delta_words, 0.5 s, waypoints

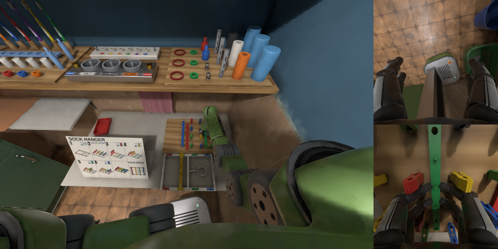R 146 829 504, 0 100 0, -100 0 3, 12, tips 19 -13 145, 18 14 145, -18 14 145, -18 -14 145. L -441 781 -111, 0 100 0, 23 0 97, 126, tips 18 74 147, 18 -74 147, -18 -74 147, -18 74 147. Base. Head -12 54. Camera 1652, 0 81 58, 100 0 0

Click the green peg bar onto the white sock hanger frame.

R left 11 up 68 near 34 tipaway 0 close 12t500525487i500466479m500465478r500535479 L right 0 tipaway 0 B500500500
